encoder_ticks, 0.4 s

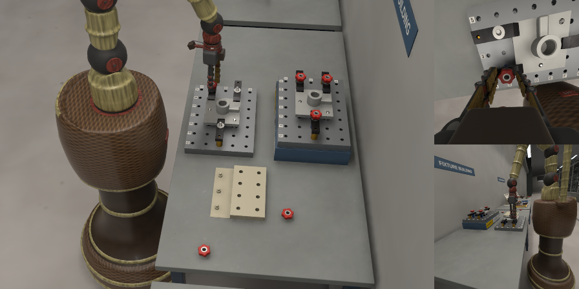R joints -34 3 41 114 0 23 43, 355 222 114, -1 -1 -100, -15 -99 1, 47. Torso joints 272. Base. Camera 494 -1280 1427, -5 67 -74, 100 8 0
1658,2079,2517,3341,2047,2306,2536,47,272,0,0,2048

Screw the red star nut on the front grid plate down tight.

1659,2078,2518,3340,2049,2307,1916,47,272,0,0,2048
